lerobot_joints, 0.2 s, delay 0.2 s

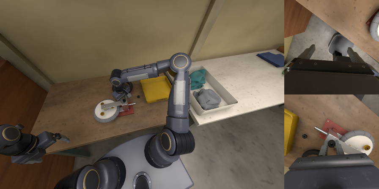R joints 13 52 58 101 -60 77 -138, 433 -47 935, 0 0 -100, -45 89 0, 24. L joints 0 -15 -17 129 -27 62 16, 252 337 991, 0 0 -100, 36 -93 0, 110. Torso joints 503. Base. Camera 40 -27 1508, 55 -23 -80, -38 -92 0
{"right_j1.pos": 13.0, "right_j2.pos": 51.8, "right_j3.pos": 58.0, "right_j4.pos": 100.7, "right_j5.pos": -60.1, "right_j6.pos": 76.9, "right_j7.pos": -138.3, "right_grip.pos": 22, "left_j1.pos": -0.1, "left_j2.pos": -14.6, "left_j3.pos": -17.3, "left_j4.pos": 128.5, "left_j5.pos": -26.7, "left_j6.pos": 61.7, "left_j7.pos": 16.0, "left_grip.pos": 100, "t1.pos": 503.1, "forward.pos": 0.0, "left.pos": 0.0, "turn_left.pos": 0.0}

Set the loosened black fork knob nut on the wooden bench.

{"right_j1.pos": 13.0, "right_j2.pos": 49.2, "right_j3.pos": 58.2, "right_j4.pos": 99.7, "right_j5.pos": -57.4, "right_j6.pos": 78.0, "right_j7.pos": -133.8, "right_grip.pos": 0, "left_j1.pos": -0.1, "left_j2.pos": -14.6, "left_j3.pos": -17.3, "left_j4.pos": 128.5, "left_j5.pos": -26.8, "left_j6.pos": 61.7, "left_j7.pos": 16.0, "left_grip.pos": 100, "t1.pos": 503.1, "forward.pos": 0.0, "left.pos": 0.0, "turn_left.pos": 0.0}
